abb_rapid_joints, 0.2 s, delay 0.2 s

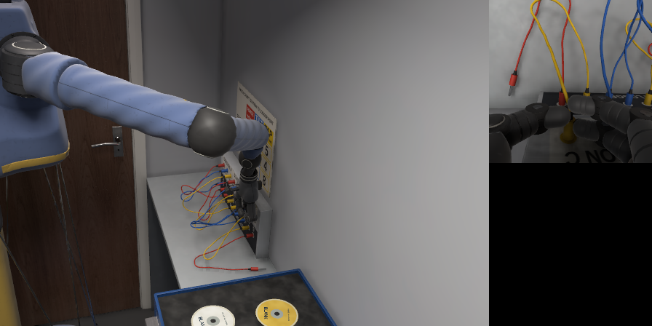R joints 83 57 -108 104 -58 -6 53, 714 -358 162, 9 16 -98, 15 97 17, 0, tips 0 -12 158, 15 6 159, -15 14 160. Torso joints 946. Base. Camera -64 -1661 1144, 45 77 -45, 88 -48 6
MoveAbsJ [83.4,57.1,-108.1,103.5,-57.8,-6.4,53.2], vmax, fine, tool0;
g_MoveTo 0.0;
Set_thumb [0.0,-11.7,157.8];
Set_index [15.2,6.0,159.4];
Set_middle [-15.2,14.0,160.1];
Set_torso [946.4];
Set_base [0.0,0.0,0.0];

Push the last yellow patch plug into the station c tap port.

MoveAbsJ [83.2,57.0,-107.9,103.4,-57.7,-6.5,53.2], vmax, fine, tool0;
g_MoveTo 0.1;
Set_thumb [0.0,-9.6,157.0];
Set_index [15.2,4.2,158.5];
Set_middle [-15.2,10.9,159.3];
Set_base [0.2,0.0,0.0];
